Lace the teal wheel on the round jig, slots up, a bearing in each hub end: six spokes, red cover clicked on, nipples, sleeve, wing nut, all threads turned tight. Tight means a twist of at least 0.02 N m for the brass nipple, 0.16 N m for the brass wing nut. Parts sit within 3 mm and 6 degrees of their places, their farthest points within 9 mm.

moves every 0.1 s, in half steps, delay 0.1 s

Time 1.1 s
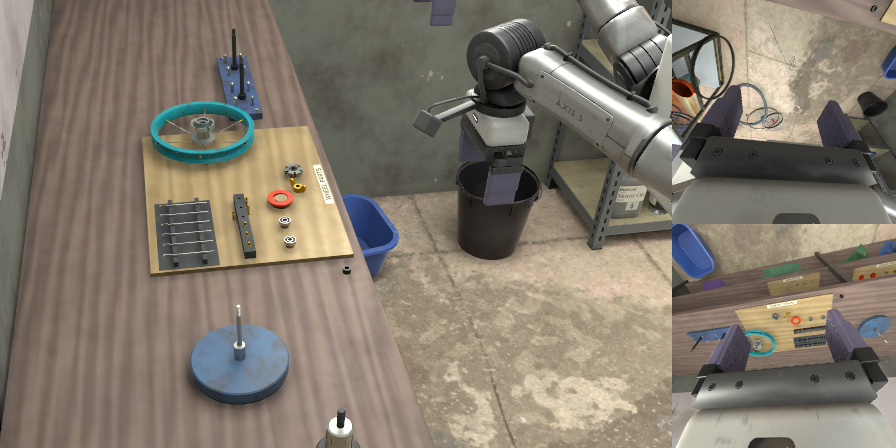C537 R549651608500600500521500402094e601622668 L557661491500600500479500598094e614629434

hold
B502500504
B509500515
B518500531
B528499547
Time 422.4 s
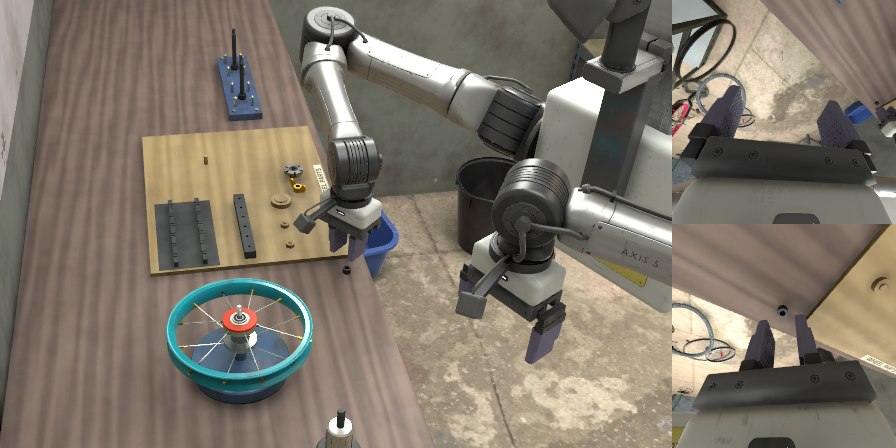C537 R516738544500600500421500562028e504674623 L557677436500600500436500577094e635644412

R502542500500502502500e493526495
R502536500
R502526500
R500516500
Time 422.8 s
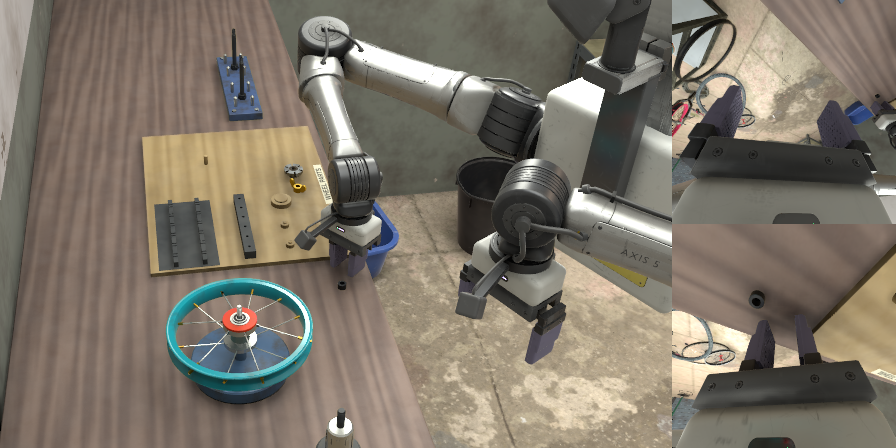C537 R516744544500600500422499563028e502678622 L558677436500600500436500577094e635645412

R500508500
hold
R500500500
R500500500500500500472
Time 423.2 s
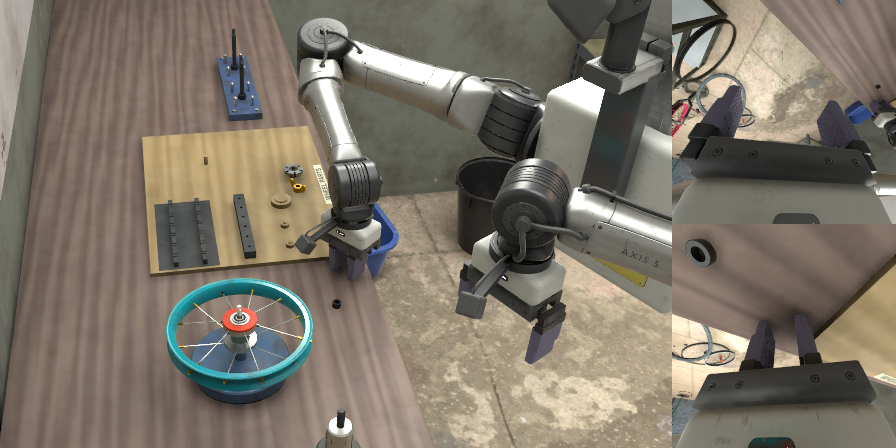C537 R516745544499600500422499562028e502679621 L557677436500600500436500577094e635645412

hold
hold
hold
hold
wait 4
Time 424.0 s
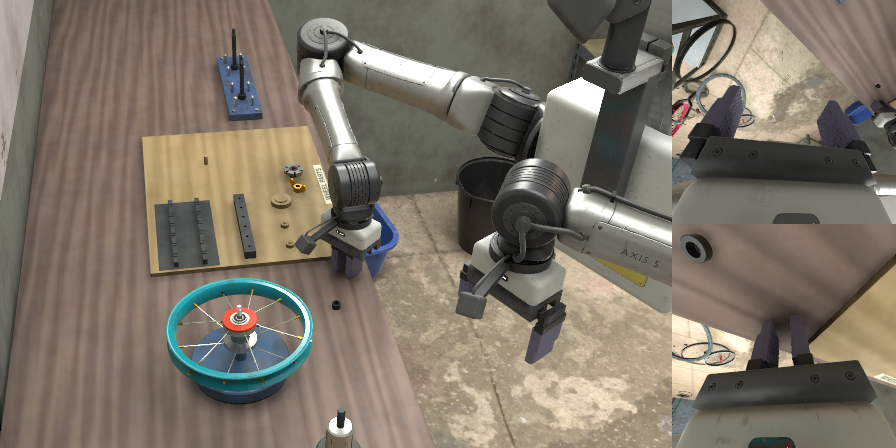C537 R516745544499600500422499562009e502679621 L557677436500600500436500577094e635645412

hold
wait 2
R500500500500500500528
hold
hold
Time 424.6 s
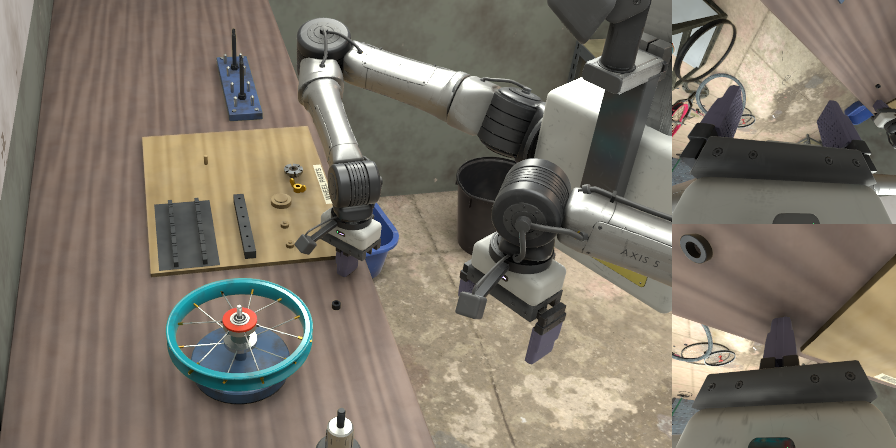C537 R516745544499600500422499562000e502679621 L557677436500600500436500577094e635645412

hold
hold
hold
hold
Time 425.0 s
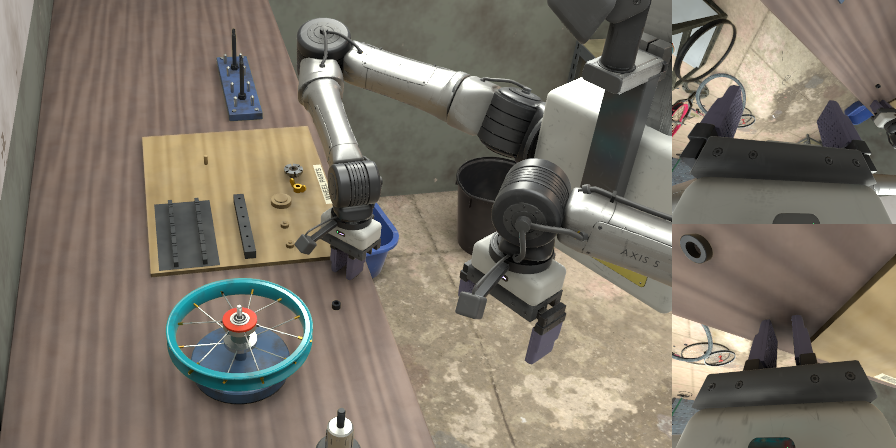C537 R516745544499600500422499562028e502679621 L557677436500600500436500577094e635645412

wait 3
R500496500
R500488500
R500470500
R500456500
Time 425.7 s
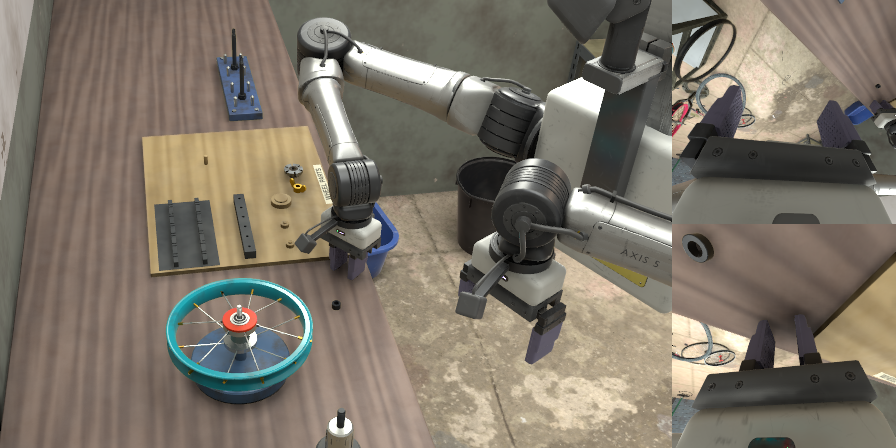C537 R516743544499600500422499563028e503678622 L557677436500600500436500577094e635645412

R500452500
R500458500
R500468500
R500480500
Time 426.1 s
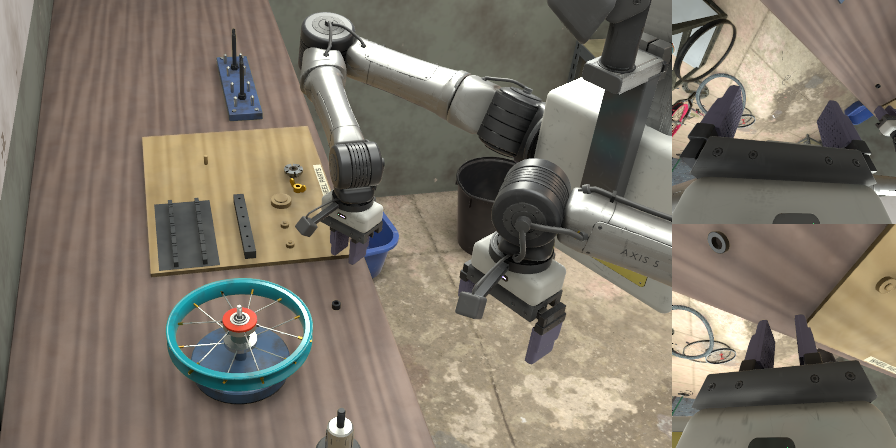C537 R516735544499600500422499562028e504676623 L557677436500600500436500577094e635645412

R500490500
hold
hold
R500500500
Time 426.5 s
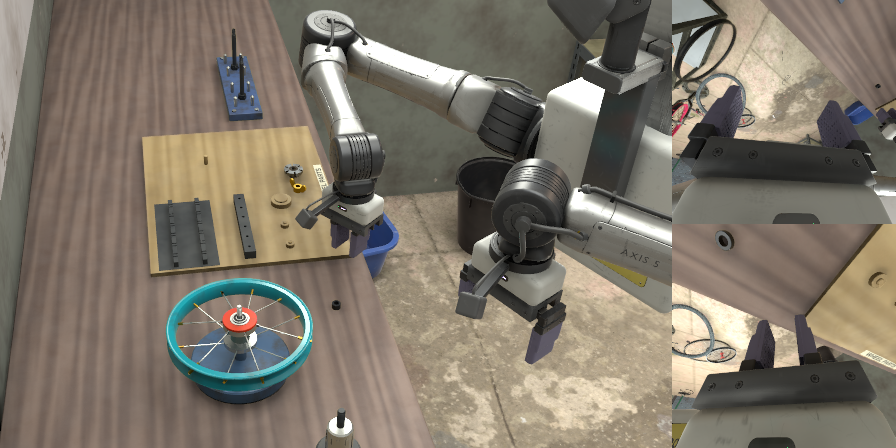C537 R516733544499600500422499562028e504675624 L557677436500600500436500577094e635645412

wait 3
R499500496500496500500
R498500488500490500500
R495500473500478500500
R491500455500464500500e480480451
R487498435500448498500e475474436
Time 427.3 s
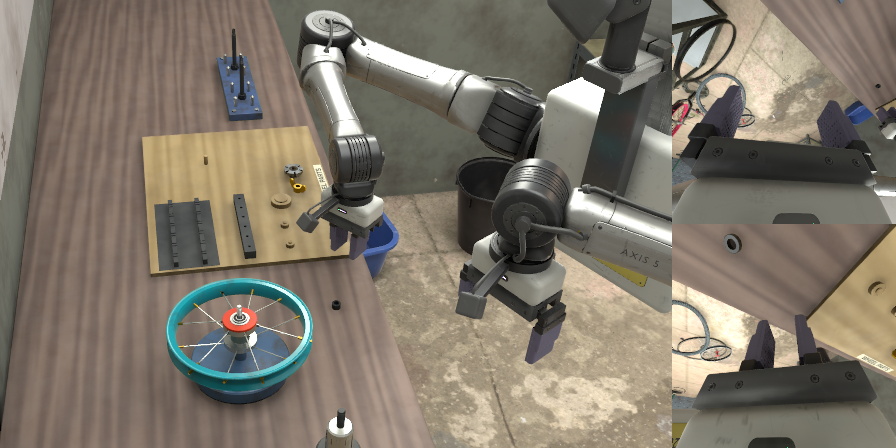C537 R516733540499600500415499553028e501673618 L557677436500600500436500577094e635645412

R485498425500440498500e475476423
R486500427498442500500e479484425
R490500437498448500500
R493500453500460500500
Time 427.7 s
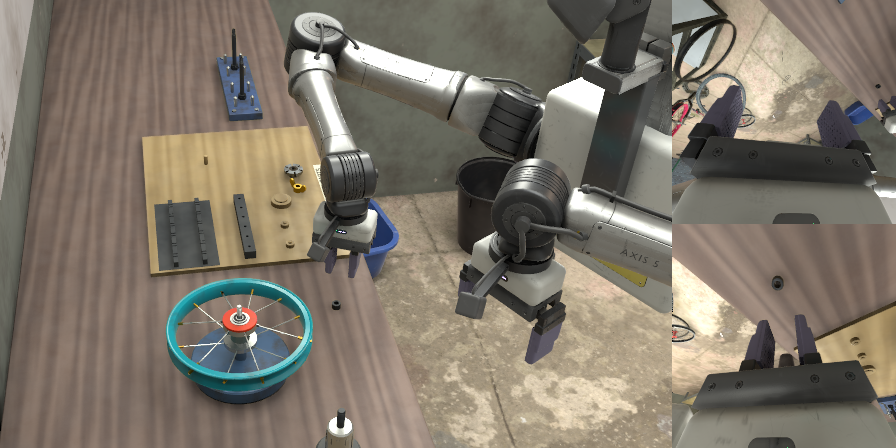C537 R513733524500600500401500512028e497669603 L557677436500600500436500577094e635645412

R494498467500472500500
R495500483500484500500
R498500492
R500500498500498500500
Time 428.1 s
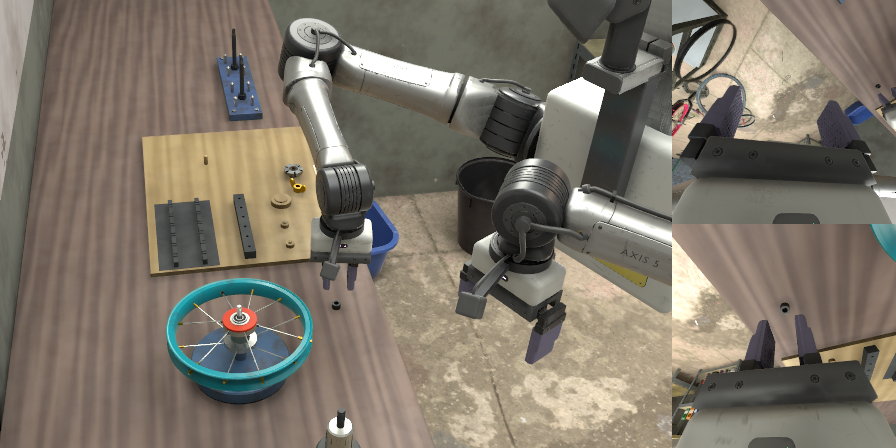C537 R512732519500600500400500498028e496669598 L557677436500600500436500577094e635645412

hold
hold
hold
hold
R500504500
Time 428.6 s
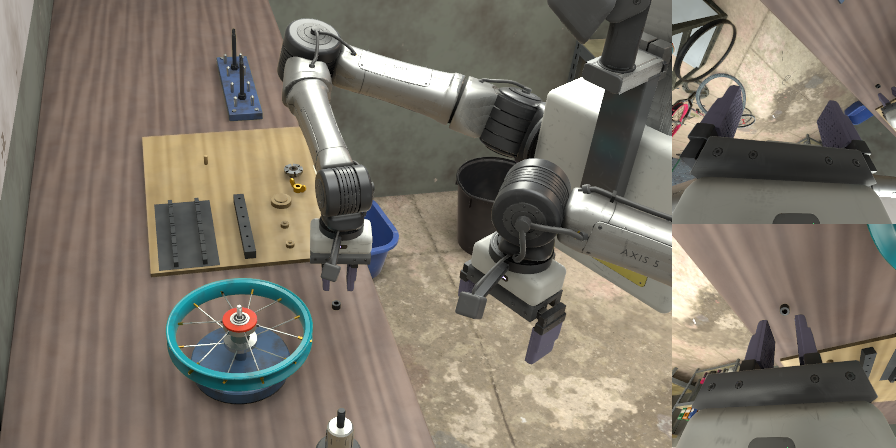C537 R511732519500600500400500497028e496669598 L557677436500600500436500577094e635645412

R500510500
R500524502
R501536504
R501542504
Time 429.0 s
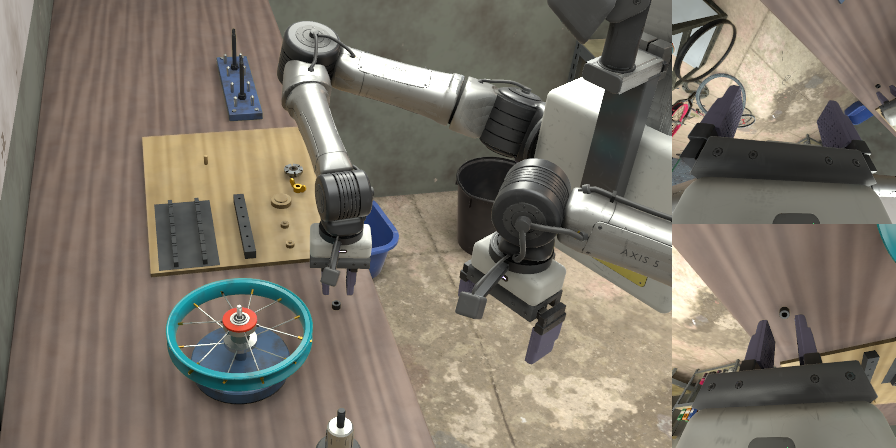C537 R511737520500600500400500497028e495671597 L557677436500600500436500577094e635645412

R499542504
R498536502e497510496
R498528502498500502500
R498516502
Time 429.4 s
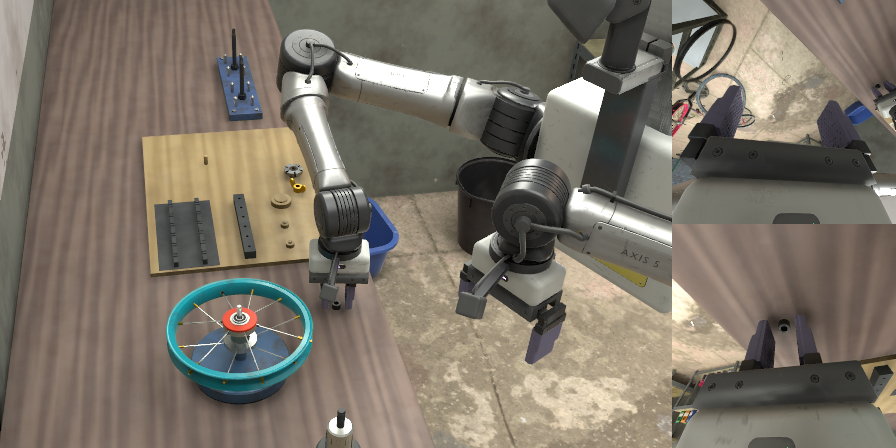C537 R511744520500600500400500497028e495674597 L557677436500600500436500577094e635645412

R500510502
hold
hold
R500500498500500500472
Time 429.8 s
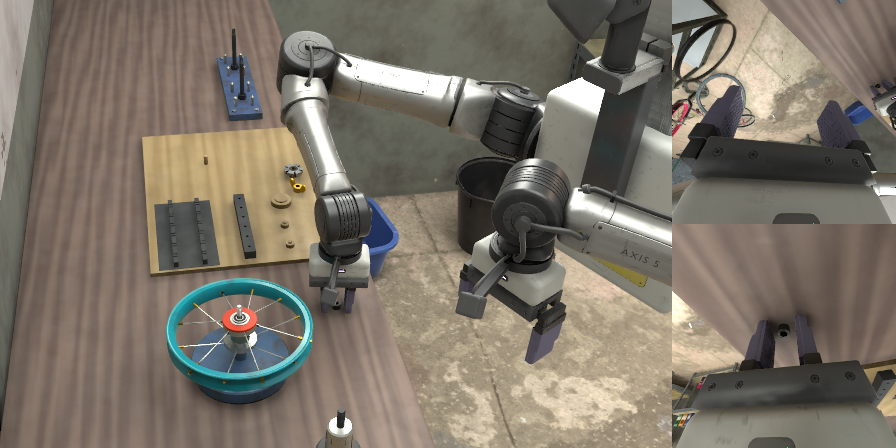C537 R511746520499600499400499497028e495675597 L557677436500600500436500577094e635645412

hold
R500500500
hold
hold
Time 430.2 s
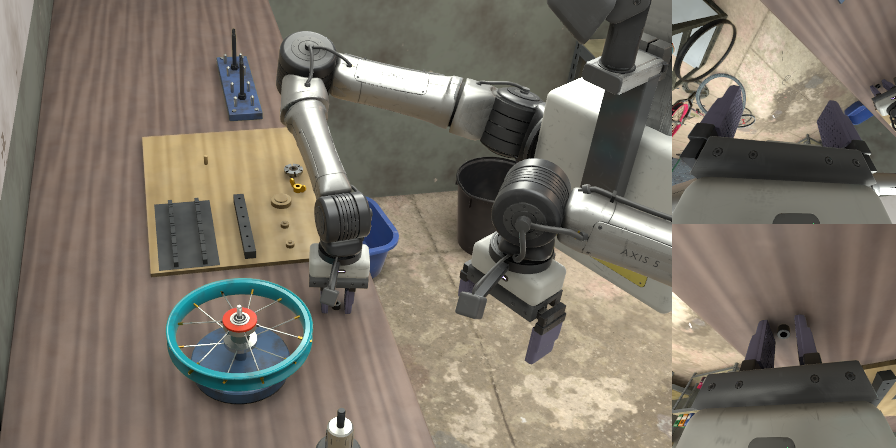C537 R511746520499600499400499497018e495675597 L557677436500600500436500577094e635645412

hold
hold
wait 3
R500494500
R500484500
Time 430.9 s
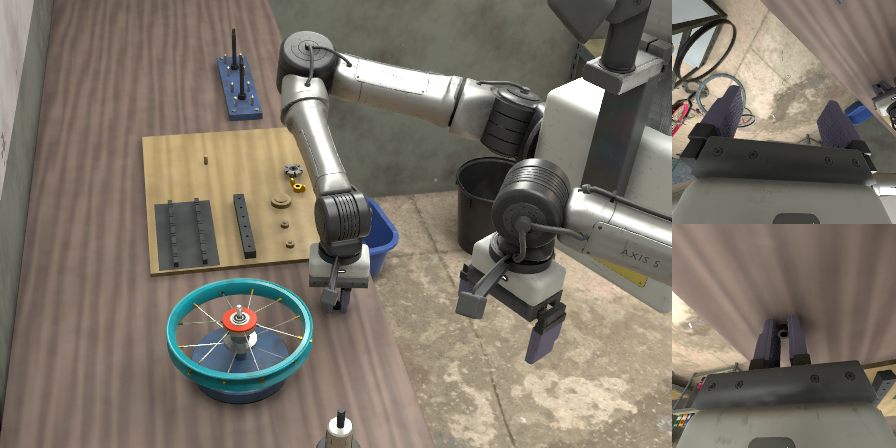C537 R511745520499600499400499497014e495674597 L557677436500600500436500577094e635645412

R500466500
R498446498
R493422493
R482406483e509456496
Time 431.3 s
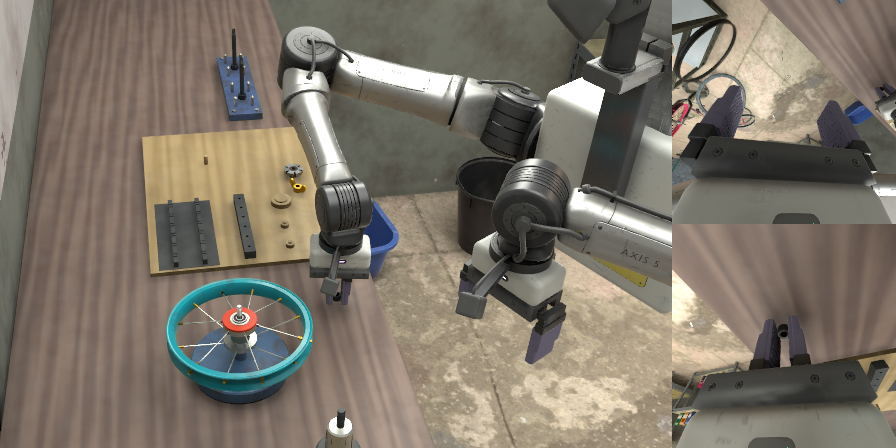C537 R511735520499600499400499497014e496670598 L558677436500600500436500577094e635645412

R464408464e506454480
R447422445e502464459
R429440428e498474439
R418452416e497480423
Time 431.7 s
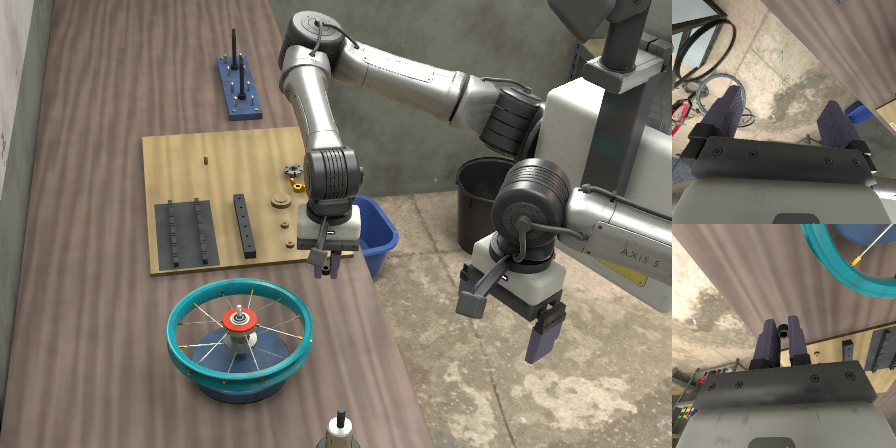C537 R501718510500600500400500497014e497663591 L557677436500600500436500577094e635645412

R411460411500500500500e499486413
R411462411e502492408
R417466416e507494409
R425472427
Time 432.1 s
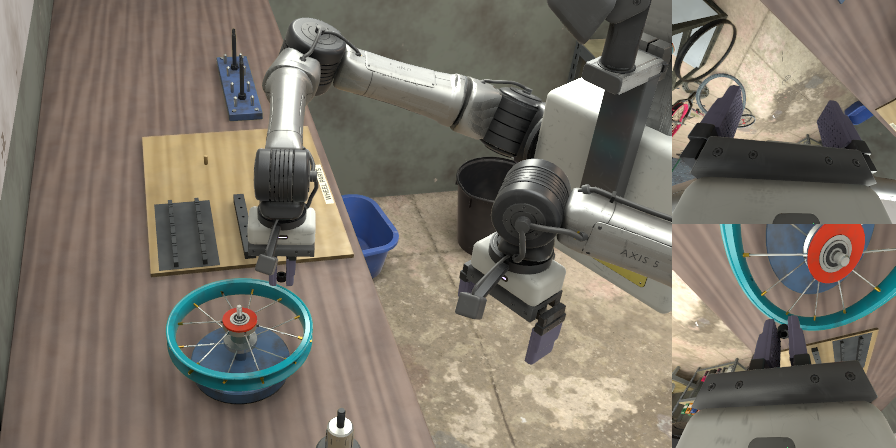C537 R483710492500600500400500497014e497660572 L557677436500600500436500577094e635645412

R445486448
R467500468
R485510487
R495508497
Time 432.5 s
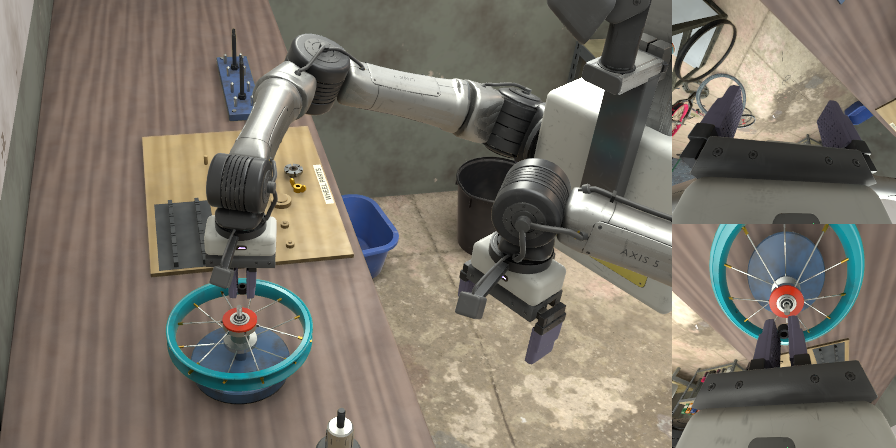C537 R475708484500600500400500497014e498661562 L557677436500600500436500577094e635645412

R498504500
hold
R500502500
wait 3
R500504500
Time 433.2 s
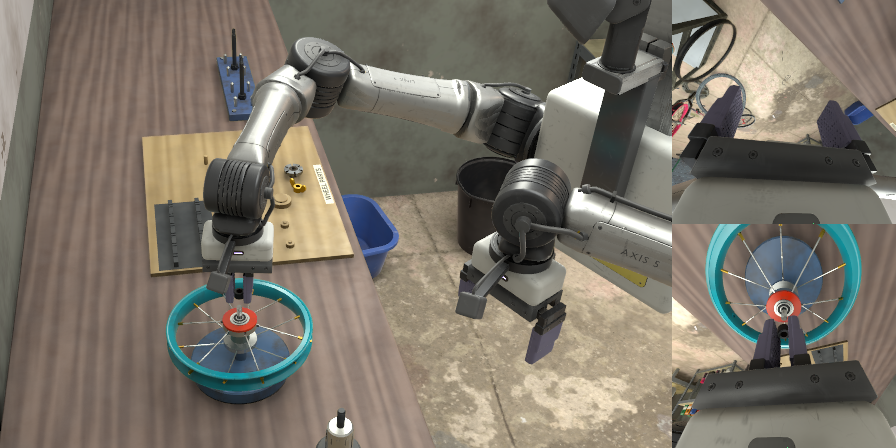C537 R475709484500600499400500497014e498662562 L557677436500600500436500577094e635645412

R500508500
R500512498
R500516498
R500514498
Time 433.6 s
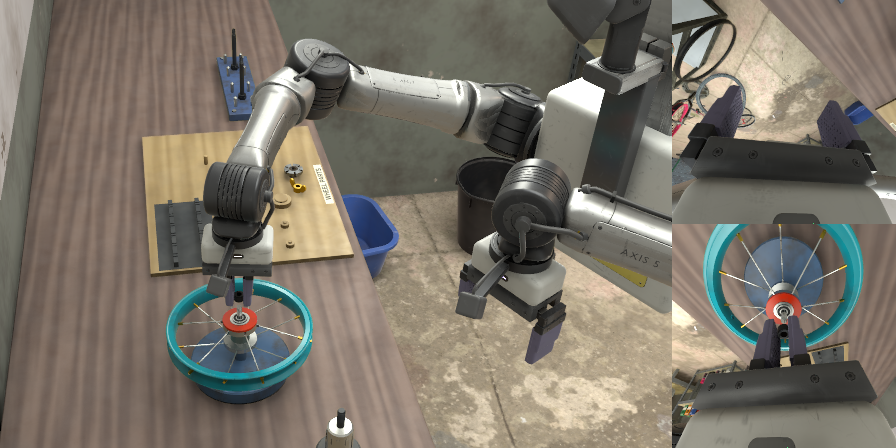C537 R475711484500600499400500497014e498663562 L557677436500600500436500577094e635645412

R500508500
R500506500
R500508500
R500510500
